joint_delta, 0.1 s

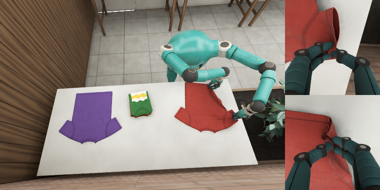R joints 139 15 -89 98 106 -73 19, 321 163 842, 1 1 -100, 1 100 1, 0, tips 0 -8 143, 12 8 146, -12 8 145. L joints 123 69 -93 80 105 -81 -55, 610 268 862, 2 -1 -100, 1 100 -1, 0, tips 0 3 141, 12 -7 144, -12 -7 144. Torso joints 354. Base. Camera 888 -434 1963, -43 -1 -90, 6 100 -4

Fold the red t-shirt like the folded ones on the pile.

R498498498498498501499500t500508496i500493497m500493497 L493509502497498502487500t500479487i500519490m500519490 B500500500
